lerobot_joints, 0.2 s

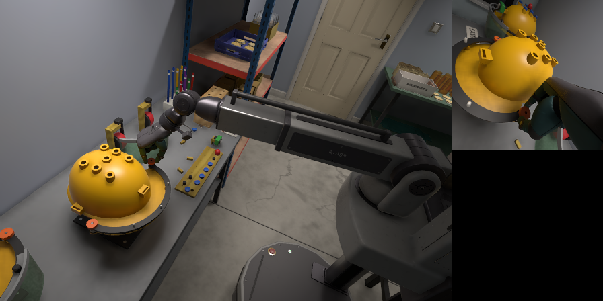R joints -9 89 156 20 -60 -37, 746 180 194, -3 -3 -100, 76 65 -4, 3, tips 15 30 122, 15 64 123, 7 33 70, -8 29 64, -17 31 57. Torso joints 689. Base. Camera 395 671 782, 18 -74 -65, -91 -38 18
{"j1.pos": -9.2, "j2.pos": 89.1, "j3.pos": 155.5, "j4.pos": 19.8, "j5.pos": -59.9, "j6.pos": -37.0, "grip.pos": 3, "thumb_x.pos": 15.3, "thumb_y.pos": 30.4, "thumb_z.pos": 121.5, "index_x.pos": 15.4, "index_y.pos": 64.4, "index_z.pos": 122.5, "middle_x.pos": 6.9, "middle_y.pos": 32.7, "middle_z.pos": 70.4, "ring_x.pos": -7.7, "ring_y.pos": 28.9, "ring_z.pos": 64.2, "little_x.pos": -17.1, "little_y.pos": 31.0, "little_z.pos": 56.7, "t1.pos": 688.8, "forward.pos": 0.0, "left.pos": 0.0, "turn_left.pos": 0.0}

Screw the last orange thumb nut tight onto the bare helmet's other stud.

{"j1.pos": -9.2, "j2.pos": 88.7, "j3.pos": 154.8, "j4.pos": 19.9, "j5.pos": -59.5, "j6.pos": -37.1, "grip.pos": 0, "thumb_x.pos": 16.2, "thumb_y.pos": 41.7, "thumb_z.pos": 118.5, "index_x.pos": 16.6, "index_y.pos": 54.4, "index_z.pos": 120.5, "middle_x.pos": 6.9, "middle_y.pos": 32.7, "middle_z.pos": 70.3, "ring_x.pos": -7.9, "ring_y.pos": 29.1, "ring_z.pos": 62.8, "little_x.pos": -16.6, "little_y.pos": 31.1, "little_z.pos": 57.5, "t1.pos": 688.8, "forward.pos": 0.0, "left.pos": 0.0, "turn_left.pos": 0.0}
